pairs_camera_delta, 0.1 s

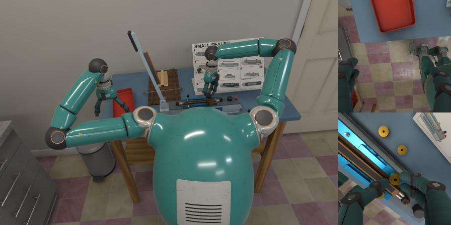R 218 -102 1192, 6 75 65, 65 -53 55, 19, tips 0 -19 145, 12 17 146, -12 17 147. L -260 -2 1021, 8 75 66, 99 0 -11, 126, tips 0 75 145, 12 -74 147, -12 -74 147. Base. Camera 826, -8 -75 -66

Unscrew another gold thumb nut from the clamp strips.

R: position x=-1 y=+0 z=+0 rotation rx=+1.6 ry=+20.6 rz=+18.2 grip=+1 thumb thumb_x=+0 thumb_y=+0 thumb_z=+0 index index_x=+0 index_y=+0 index_z=+0 middle middle_x=+0 middle_y=+0 middle_z=+0 | L: position x=+0 y=+0 z=+0 | base forward=+0 left=+0 turn_left=+0.0
